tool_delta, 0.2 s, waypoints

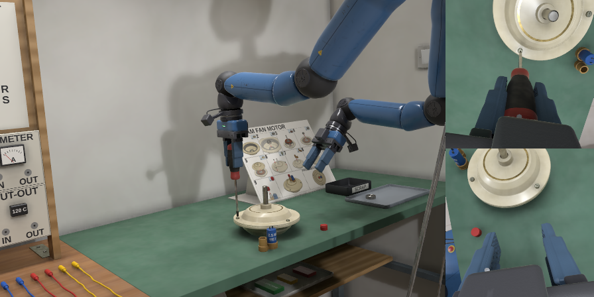R 268 272 1462, -59 74 -32, -48 0 88, 50. L 19 226 1344, 1 100 0, 49 0 -87, 30. Base. Camera 438, -1 14 99, 100 6 0

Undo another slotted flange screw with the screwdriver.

R500500500500500500500 L500500503500500504470 B500500500
